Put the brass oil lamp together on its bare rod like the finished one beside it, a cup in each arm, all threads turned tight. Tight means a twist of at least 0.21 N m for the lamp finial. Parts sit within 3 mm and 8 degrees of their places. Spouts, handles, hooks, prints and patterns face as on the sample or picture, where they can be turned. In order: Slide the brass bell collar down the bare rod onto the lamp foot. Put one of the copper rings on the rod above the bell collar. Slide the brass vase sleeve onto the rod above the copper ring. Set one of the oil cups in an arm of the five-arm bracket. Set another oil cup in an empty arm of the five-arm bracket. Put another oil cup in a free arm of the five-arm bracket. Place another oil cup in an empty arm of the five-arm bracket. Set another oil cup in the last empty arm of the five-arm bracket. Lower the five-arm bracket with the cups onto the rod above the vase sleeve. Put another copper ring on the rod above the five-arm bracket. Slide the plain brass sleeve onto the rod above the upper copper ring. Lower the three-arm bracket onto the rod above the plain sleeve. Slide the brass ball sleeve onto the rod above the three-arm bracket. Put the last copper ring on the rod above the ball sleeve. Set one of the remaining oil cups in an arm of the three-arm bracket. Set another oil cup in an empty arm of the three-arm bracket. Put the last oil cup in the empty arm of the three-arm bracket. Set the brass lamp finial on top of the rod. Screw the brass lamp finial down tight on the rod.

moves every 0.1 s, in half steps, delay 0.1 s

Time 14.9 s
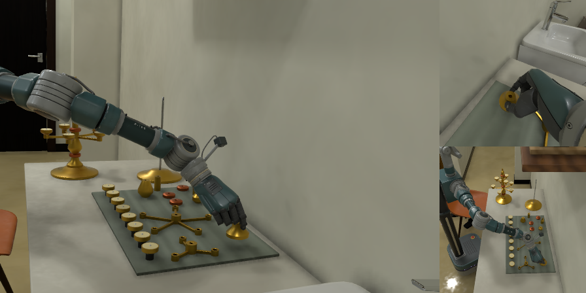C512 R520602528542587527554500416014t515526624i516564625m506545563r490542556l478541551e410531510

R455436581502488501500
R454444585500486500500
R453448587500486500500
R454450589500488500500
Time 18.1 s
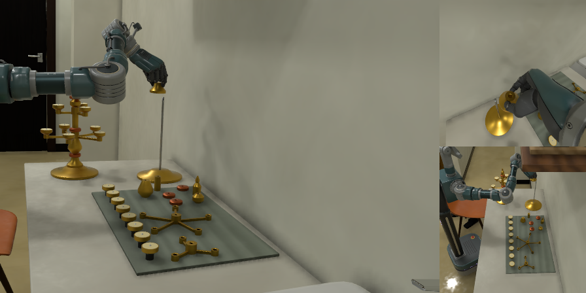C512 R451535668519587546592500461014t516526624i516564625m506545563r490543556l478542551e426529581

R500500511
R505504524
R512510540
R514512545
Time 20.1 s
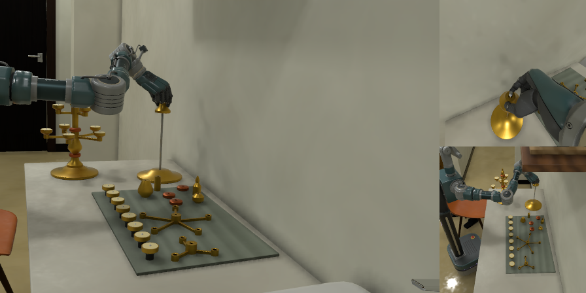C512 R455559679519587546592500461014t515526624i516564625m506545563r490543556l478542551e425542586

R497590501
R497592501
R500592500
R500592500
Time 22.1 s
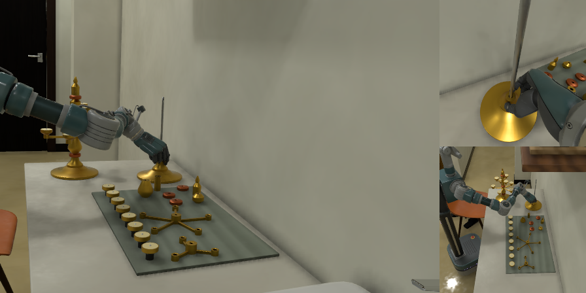C512 R455609679519586546592500461017t514524625i516566626m506545563r490543556l478542551e420564583

R498470495t500498500i500502500
R501458477t501492500i500509500m500499504r500499502l500499503
R504450458500504500500t501488500i500514500m500499506r500498506e515478463
R513452434500508500500t500485500i499517500m500500506r500499505l501498506e519474445
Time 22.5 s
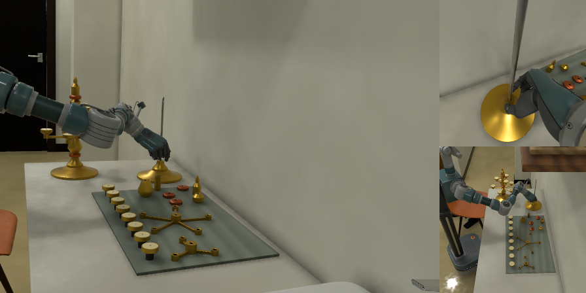C512 R456602676519587546592500461024t515519625i516572626m506544565r490542557l478541552e422560579

R517464414500512500500t500490500m500500506l501499503e519476430
R519478402500514500500t500495500m500500505r500500502
R520490400500514500500m500499504r500500502l500500502
R521500398500512500500r500500502
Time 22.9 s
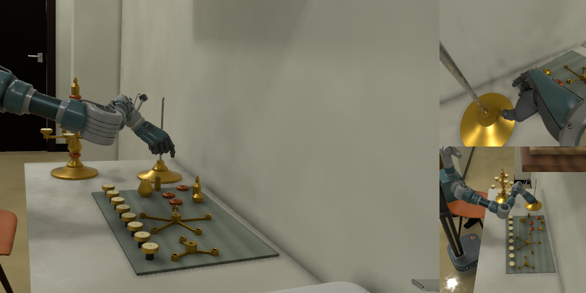C512 R460596657524586545588500453043t515507625i515586626m506544572r490541562l479540556e425556562

R521510398500512500500r500500502
R523514399500514500500r500500502l500500502
R522518401498514499500
R521522403498514499500r500499501
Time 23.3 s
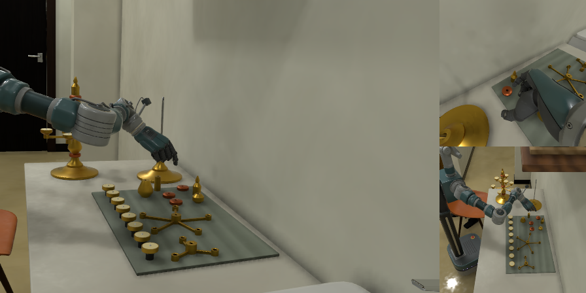C512 R465598634528586542583500444043t515507625i515586626m506543574r490541565l478540559e424552544

R521526403500514500500r500499501
R521526403500512500500
R520528404500512500500
R520526411500510500500
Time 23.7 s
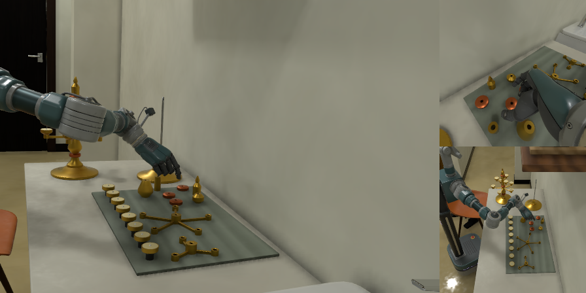C512 R470604613532586539577500436043t515507625i515586626m506543574r490540566l478540559e421546529

R515524422499506502500
R509516443
R507510464500502500500
R502504484
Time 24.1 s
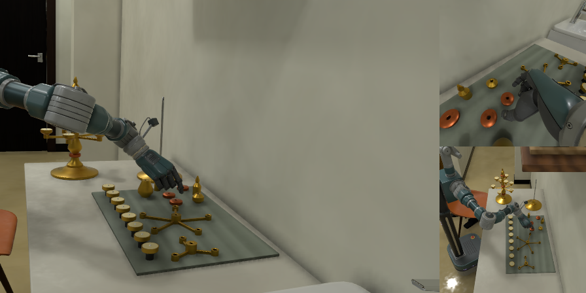C512 R473609599533586538574501433043t515507625i515586626m506543574r490540566l478540559e418541522

hold
hold
R500508504498500499500t500501500i500499500
R503520508t500503500i500496500
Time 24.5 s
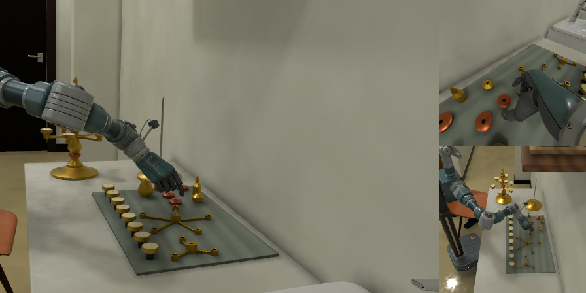C512 R474609597534586538574500433043t515507625i515586626m506543574r490540566l478540559e418540522

R508534512t500504500
R509540515i500496500
R506536511t500503500i500496500
R502524505t500503500i500496500e506512518
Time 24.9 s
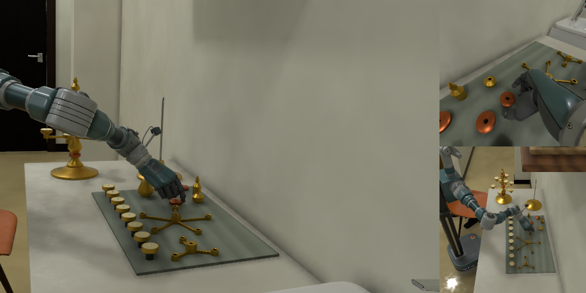C512 R476617599533587537574500433037t515510625i515581626m506543574r490540566l478540559e419546526

R497510501t500503500i500495500e504502510
Rt500504500i500495500
R498504499t499504500i499494500
Rt499504500i499494500
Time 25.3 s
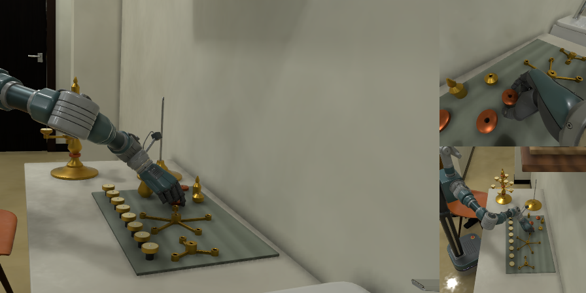C512 R477619600534586537574500433033t516512625i515577626m506543574r490540566l478540559e419545526

Rt499505500i500494500
Rt499505500i500493500
Ri500492499
Rt499505499i500492499
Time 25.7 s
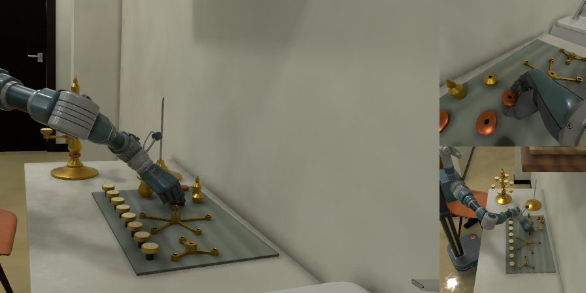C512 R477619599534586537574499433027t516516625i515572626m506543574r490540566l478540559e419545526

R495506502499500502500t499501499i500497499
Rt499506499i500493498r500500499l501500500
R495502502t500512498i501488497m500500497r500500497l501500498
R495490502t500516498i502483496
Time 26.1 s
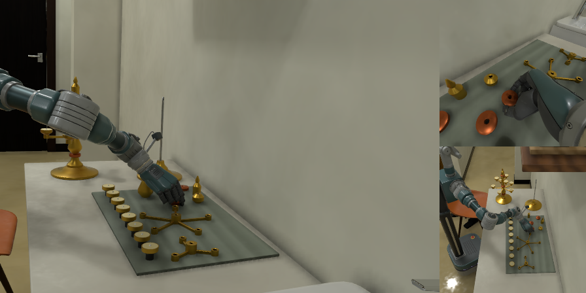C512 R477619600534587537574499433025t516517624i515570625m507543574r490540566l479540559e420545527

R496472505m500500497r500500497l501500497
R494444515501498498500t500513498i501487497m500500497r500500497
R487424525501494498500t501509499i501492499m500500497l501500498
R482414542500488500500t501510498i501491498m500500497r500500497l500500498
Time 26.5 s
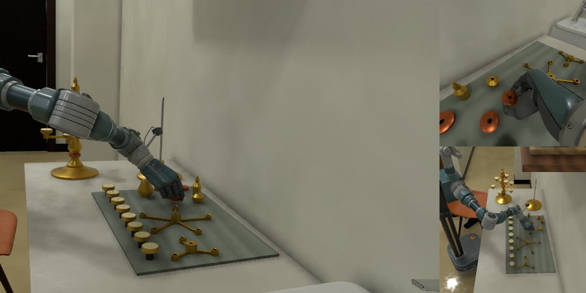C512 R476611602533587537575500434024t515518624i515569625m507543569r490540562l479540556e419543526

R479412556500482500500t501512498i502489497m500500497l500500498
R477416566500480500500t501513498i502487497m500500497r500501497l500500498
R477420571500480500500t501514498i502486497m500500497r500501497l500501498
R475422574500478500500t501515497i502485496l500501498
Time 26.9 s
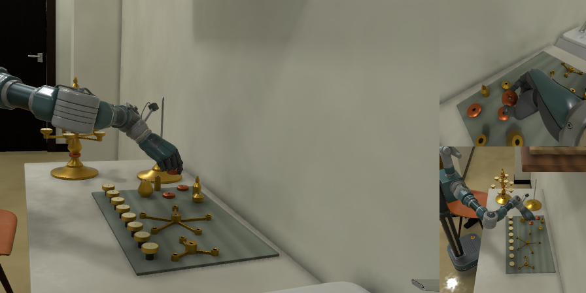C512 R472593615528587541583500444024t515518624i515569625m507543566r490540559l479540553e421543530

R474422574500478500500m500501498r500501498
R474424574500480500500l500501499
R475426576501480498500m500501499r499501499l500501499e515502552
R474428578501478498500e515498558
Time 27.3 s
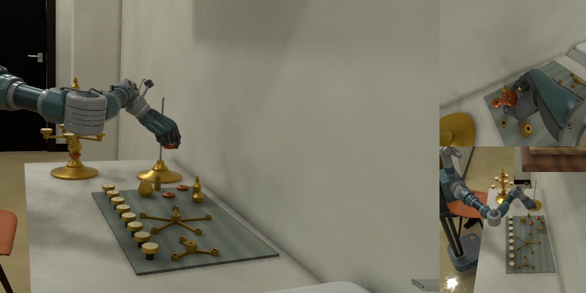C512 R467577631521587545591500458024t515518624i515569625m507544563r490541556l478541551e425545540

R475426576500478500500e514494560
R473426575500480500500r500501500
R473426575500480500500
R473428575500480500500
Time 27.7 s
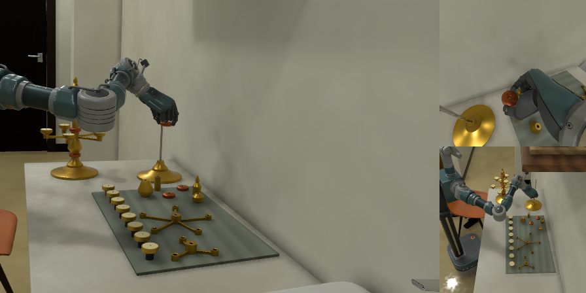C512 R461561649514587547596500473024t515518624i515569625m507545563r490542556l478542551e427543555

R475428576503480499500
R474432572503484499500
R476440562500490500500
R481454544500494500500
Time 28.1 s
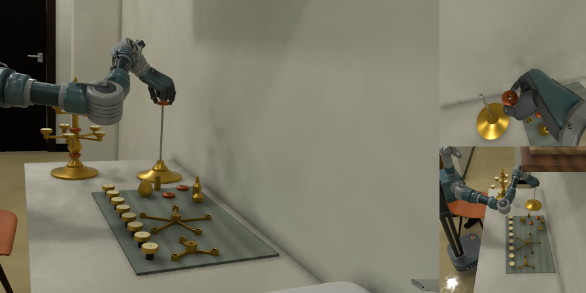C512 R456547665507587549599500486024t515518624i515569625m507545563r490542556l478542551e428539571

R487470527
R493486512
hold
R498498499
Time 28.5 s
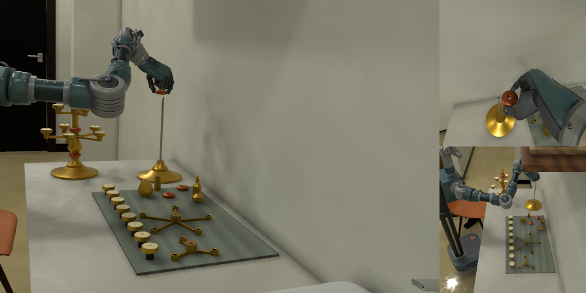C512 R455541670506587549599500487024t515518624i515569625m507545563r490543556l478542551e427538576

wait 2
R496498498
hold
R497500497
hold
Rt502515498
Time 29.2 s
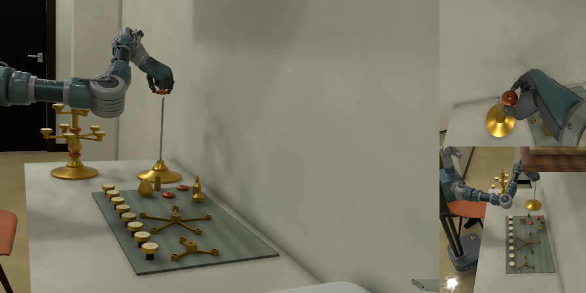C512 R455542670506587549599500487024t515518624i515569625m507545563r490542556l478542551e427538575

hold
hold
R498500510e500492506
R500502522
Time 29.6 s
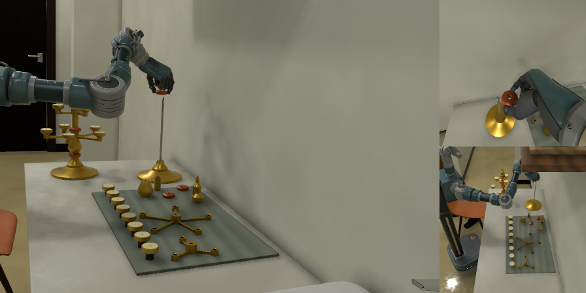C512 R455542670506587549599500487024t516518624i515568625m507545563r490543556l478542551e427537576

R501502535
R500506541
R498510530
R498514514
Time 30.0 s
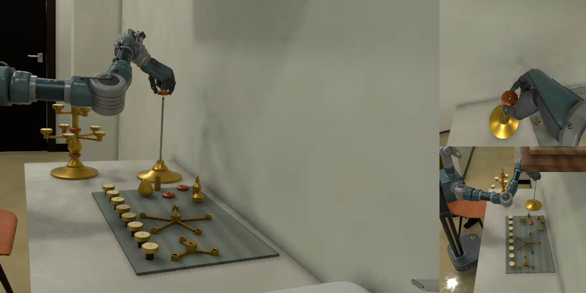C512 R456543678506587549599500487024t516518624i515568625m507545563r490543556l478542551e426537582

R498514504
R498512499
R496506498i502487497
hold
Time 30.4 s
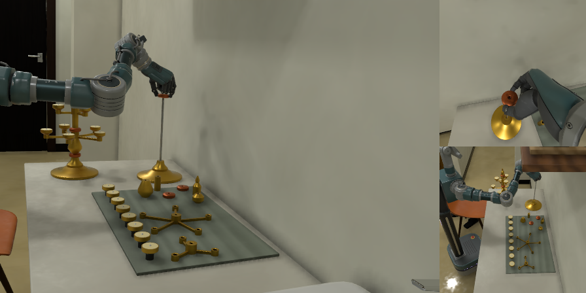C512 R456546679506587549599500487024t517517625i515568625m507545563r490543556l478542551e426539582

hold
R498506499t500515497i502485496
R496516498
R496532498
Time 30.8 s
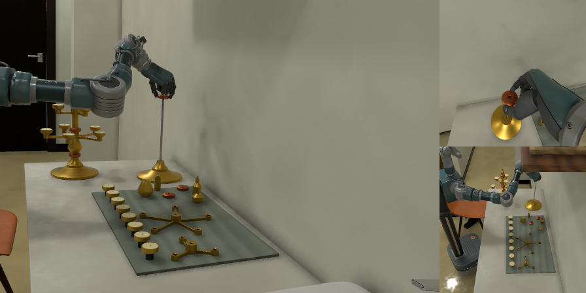C512 R456547679506587549599500487024t516517624i516568625m507545563r490543556l478542551e426540581

R498548499
R498562499
R498574499
R497578501
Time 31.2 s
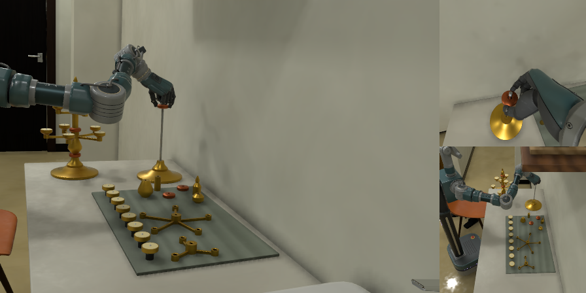C512 R456559679506587549599500487024t516517624i516568625m507545563r490543556l478542551e426546579

R496580498
R496580498
R497580501
R497578501
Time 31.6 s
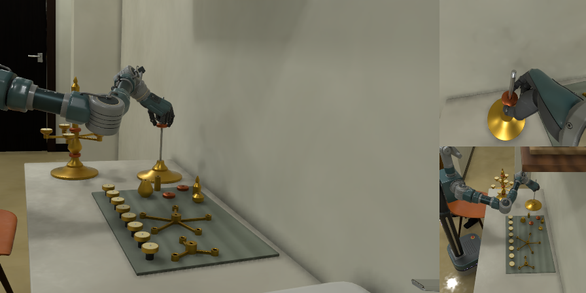C512 R456577679506587549599500487024t515517624i516568625m507545563r490543556l478542551e425554576

R496580498
R498580499
R498574499
R496560498
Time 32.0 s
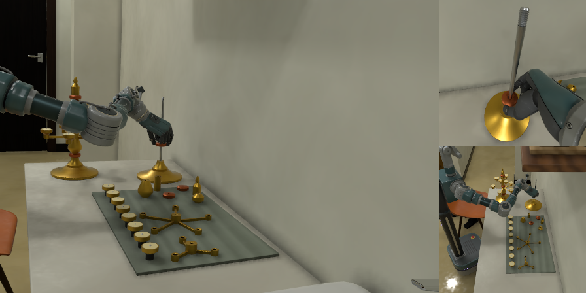C512 R456595679506587549599500487025t515517624i516568625m507545563r490543556l478542551e423561575

R498544499
R498528499
R498518499
R498512499
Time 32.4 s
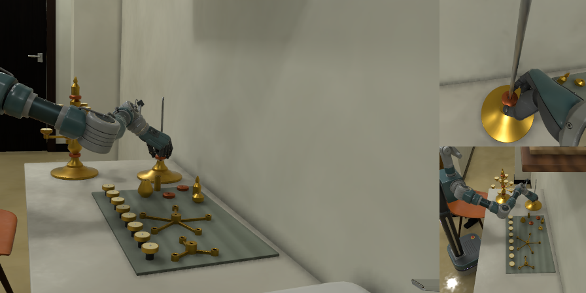C512 R456604678506587549599500487024t515517624i516568625m507545563r490543556l478542551e422565575

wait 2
Rt500512499i501489498
R498500499t500504500i500496500
R498498499t500499500i500501500
R496496498t500499500i500501500
R496486498t500499500i500502500
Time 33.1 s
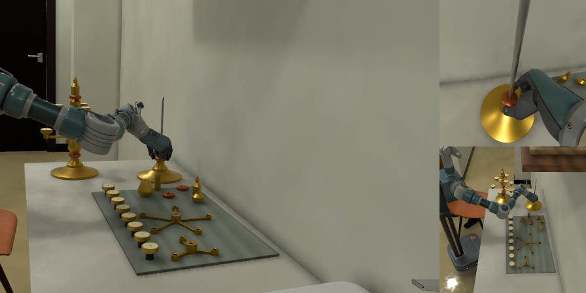C512 R456605678506587549599500487027t516515624i516569626m507545563r490543556l478542551e422565574

R496474494t500498500i500502500
R496460479t500495500i500507500m500500502r500499501l500499501
R495454459500502500500t500490500i500514500m500499506r500499504l500500503
R493458434500506500500t500487500i500518500l500499503e513476443
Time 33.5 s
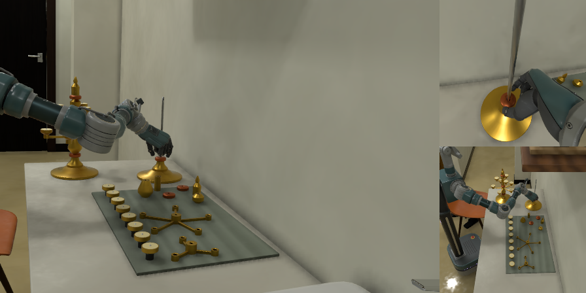C512 R455598675507587549599500487033t515512625i516574626m507544564r490542557l478541552e423562570

R490470416500508500500t500488500i500516500m500500506r500499507l501497504e512472425
R488486404500508500500t500494500m500500505l501498505
R489500402500508500500t500499500m500500505r500499505l500500503
R490510400500508500500r500500502l500501503
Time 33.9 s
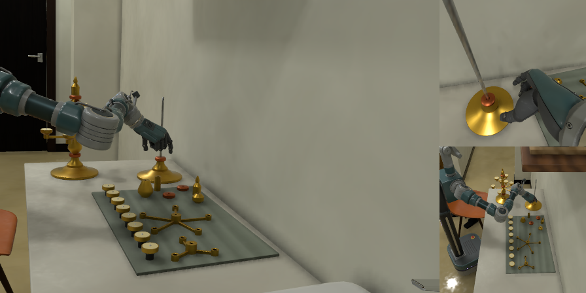C512 R454594657510587549598500481054t515499625i515593626m507544572r490540564l479539557e424557552

R490514400500506500500r500500501
R489516402500506500500
R489520402500508500500l501499501
R489522402500508500500
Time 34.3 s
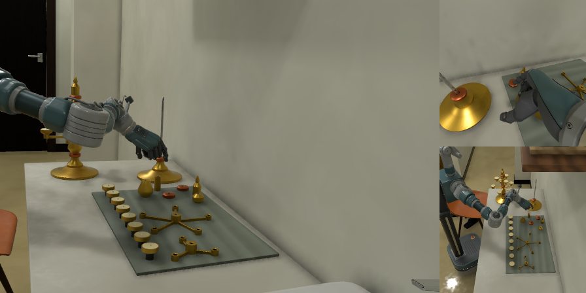C512 R452597635513586549597500476053t515500625i515593626m507544574r490540566l478540559e421549533

R490522405500508500500
R491520414499506502500
R490516424497504501500
R493512445
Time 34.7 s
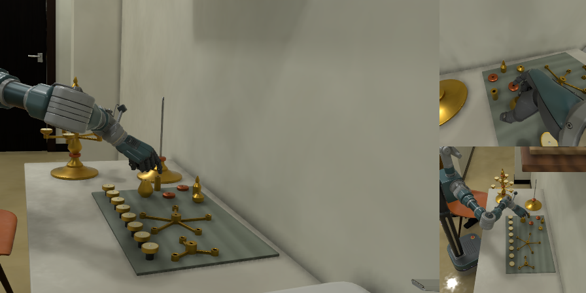C512 R450602615515586548596500471053t515500625i515593626m507544574r490540566l479539560e416537519

R495508465
R496502483500500500500
hold
hold
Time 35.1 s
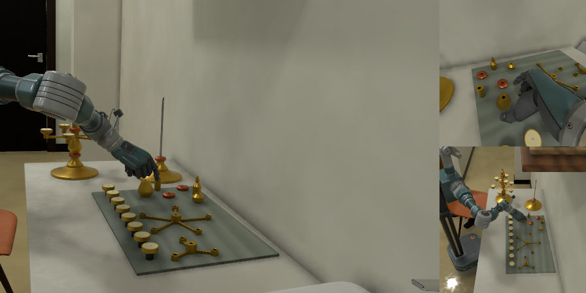C512 R450603608515587548595500470053t515500625i515593626m507544574r490540566l479539560e414533516

hold
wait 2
R499498502
hold
hold
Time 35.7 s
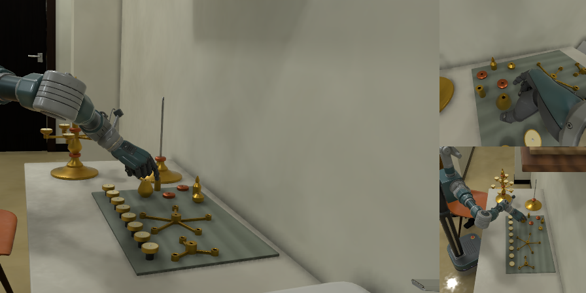C512 R450603609515587547595500470053t515500625i515593626m507544574r490540566l479539560e415533516

hold
R499506502t500504500i500497500
R500516506
R501528513t500504500i500497500
R502536516t500504500i500497500
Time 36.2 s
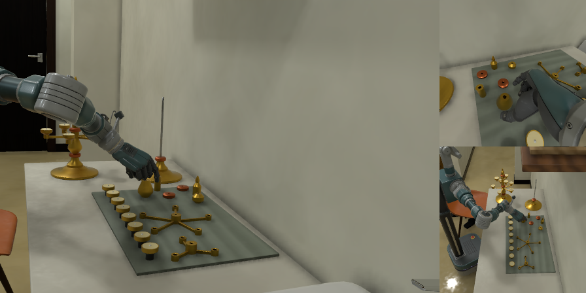C512 R450607610515587548595500470048t515504625i515590626m507544574r490540566l479539560e416536518

R501538513t500504500i500497500
R501534509t500504500i500497500
R500526506t500503500i500496500
R497518503t500503500
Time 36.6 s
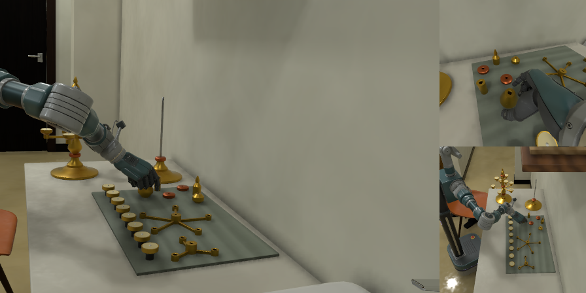C512 R451614613515587548595500470042t515508625i516586626m507544574r490540566l479539560e417541521

R496510498t500503500i500496500
R498502499t500503500i500496500
Rt500503500
Rt499503500i499496500
Rt500503500i500495500
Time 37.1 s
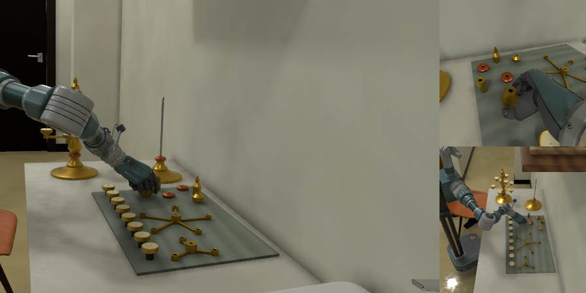C512 R451616613515587547595500470036t515512625i516581626m507544574r490540566l479539560e417542521

Rt500503500i500495500
Rt500504500i500494500
Rt500504500i500499500
Ri500495499
Rt501512498i501487497m500500498r500500498l500501498
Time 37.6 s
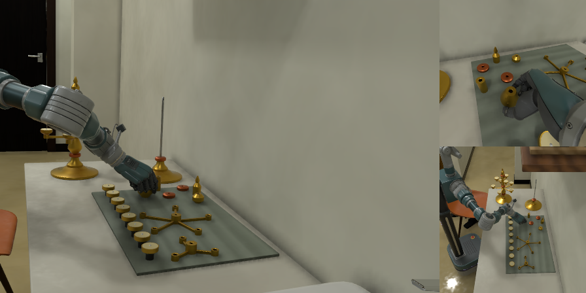C512 R451616613515587547595500470029t515516625i515576625m507544574r490540565l479539559e417542521

R498496499t501519496i502479495m500500497r500500497l501500497
R498484499t502522496i503478495m500500497l501500497
R497468501t502523495i503478495m500500497r500500497l501500497
R497442512m500500497r500500497
R499420523500496500500i502478495m500500497l500500498
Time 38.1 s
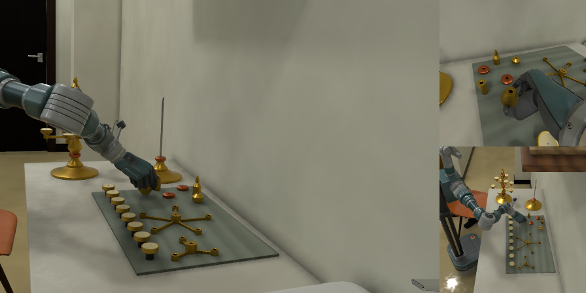C512 R451609614515587547595500470028t514517624i515575625m507544570r490540561l479539556e417540521

R501408539500492500500m500500497r500500497l500500498
R501406550503490499500
R501408559503490499500i503477495m500500497r500501497l500501498
R502410562500490500500e518514540
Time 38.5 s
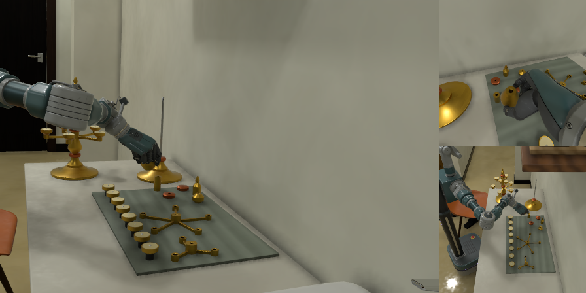C512 R452590624512586549597500476028t514517624i514575625m507544566r490540558l479540553e419541524

R503412566500490500500m500500497l500501498
R502412568501488498500
R500414567500488500500t503521496m500501498r499501499l500501499
R502414568500490500500
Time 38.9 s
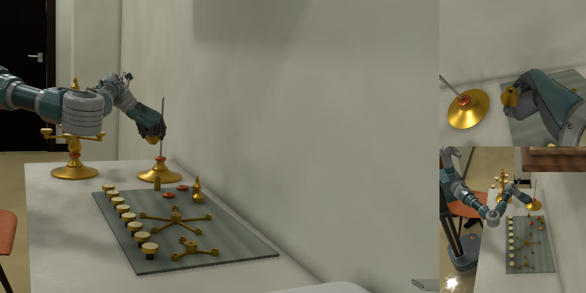C512 R453572639507587549599500485028t514517624i515575626m507544563r490541557l478541551e424545537

R502414568501490498500
R501416570503490499500r500502499
R502414568503490499500e512486585
R502416568500492500500e509478582
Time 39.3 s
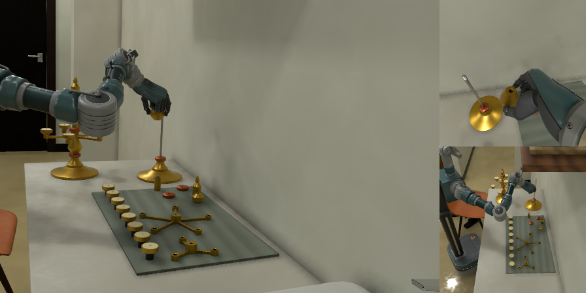C512 R454554654504586550600500493029t515517624i515575626m507545563r490543556l478541551e427545556

R500422563500494500500
R498430556
R499448539
R499466523
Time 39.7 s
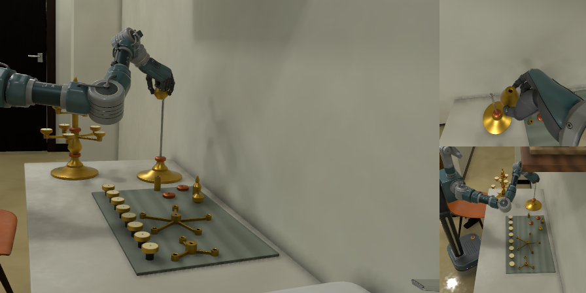C512 R455539667502587550600501495029t515517624i515575626m507545563r490543556l478541551e428540572

R498482510
hold
hold
hold
hold
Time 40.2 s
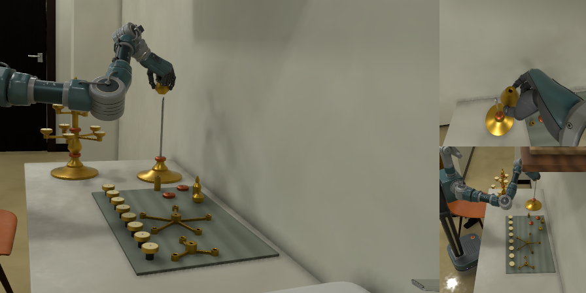C512 R455538668502587550600500495029t515517624i515575626m507545563r490543556l478541551e427539574

hold
hold
R494498498
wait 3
R497498512
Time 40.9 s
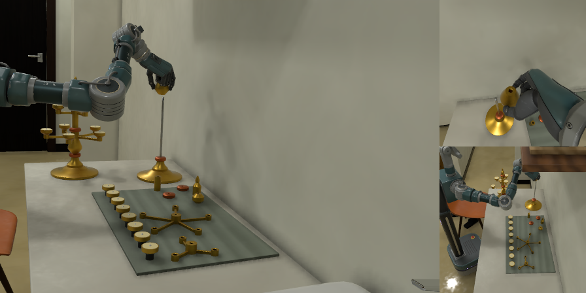C512 R455538668502586550600500495029t515517624i515575626m507545563r490543556l478541551e427540573

R498500525
R497502542
R498506547
R497510538
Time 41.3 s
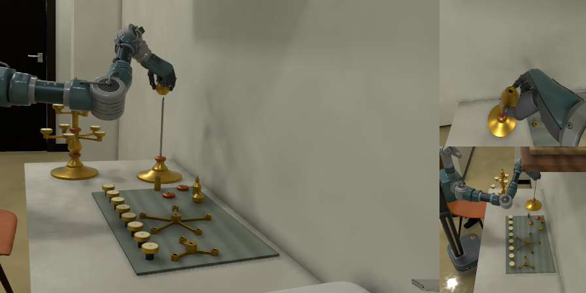C512 R455539675502587550600500495029t515517624i515575626m507545563r490543556l478541551e426540581

R498512521
R497512507t501522495
R496512498
hold
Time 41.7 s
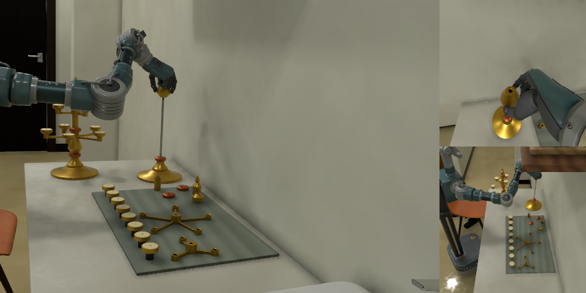C512 R455542679502586550600500495029t514517624i515575626m507545563r490543556l478541551e426541582

R496500498
hold
hold
R496498498
